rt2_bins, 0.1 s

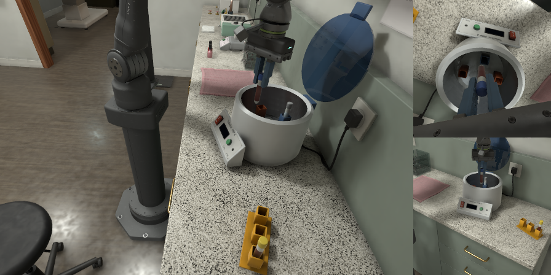R 207 486 244, 0 0 -100, -64 -77 0, 16. Camera 812 424 526, -76 -10 -65, -17 98 6

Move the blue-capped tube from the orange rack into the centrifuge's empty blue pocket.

0 126 128 118 128 128 127 233
